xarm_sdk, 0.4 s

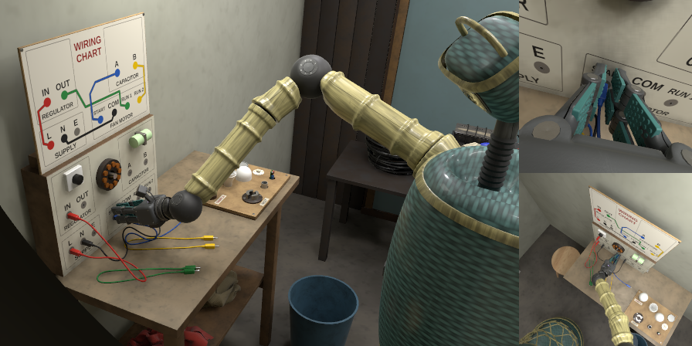R 949 49 83, 92 10 -38, 11 -99 1, 11. Camera 15 937 907, 43 -77 -48, -86 -51 5
arm.set_servo_cartesian([949.3, 48.8, 83.0, 178.5, -67.9, 7.8])
arm.set_gripper_position(82)

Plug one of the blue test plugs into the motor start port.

arm.set_servo_cartesian([948.8, 49.2, 83.7, 178.6, -67.9, 7.6])
arm.set_gripper_position(197)
